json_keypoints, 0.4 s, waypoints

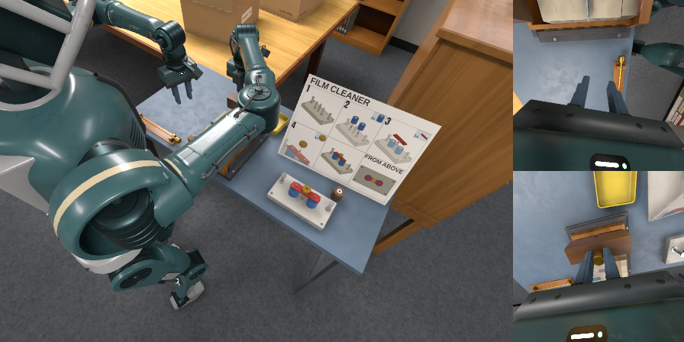R 524 68 177, 0 -2 -100, 27 -96 2, 19. L 359 188 174, 0 0 -100, -100 0 0, 33. Base. Camera 74 -459 771, 40 38 -83, 76 -65 7
{"right": {"points": [524.0, 70.1, 296.8, 518.5, 86.2, 176.5, 528.8, 48.9, 177.3]}, "left": {"points": [359.2, 188.3, 293.6, 332.4, 188.1, 173.7, 385.1, 187.9, 173.5]}, "base": [0.0, 0.0, 0.000]}

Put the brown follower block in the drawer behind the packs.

{"right": {"points": [519.1, 72.5, 288.9, 515.4, 76.3, 168.6, 520.7, 57.1, 169.4]}, "left": {"points": [358.7, 188.6, 293.7, 331.9, 188.3, 173.8, 384.6, 188.1, 173.6]}, "base": [0.0, -0.1, 0.000]}
